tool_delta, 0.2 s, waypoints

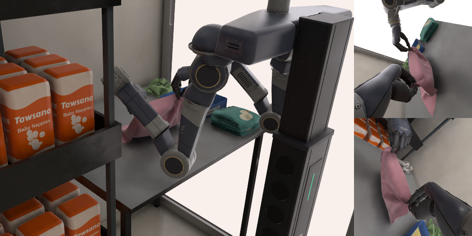R 47 595 1445, -23 95 23, -97 -23 -2, 0, tips 16 44 122, 22 56 126, 4 54 124, -13 51 122, -28 53 109. L -122 596 1266, -23 89 39, -62 17 -77, 0, tips 16 -44 122, 21 -57 125, 4 -58 125, -13 -53 122, -28 -55 110. Base. Camera 1560, 2 44 90, 100 -6 0

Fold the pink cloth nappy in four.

R516487509503503499500t501515493i498488495m500496498r500501500l500501500 L520507507495507490500t502488495i500510497m500505498r500500500l500500500 B500500500
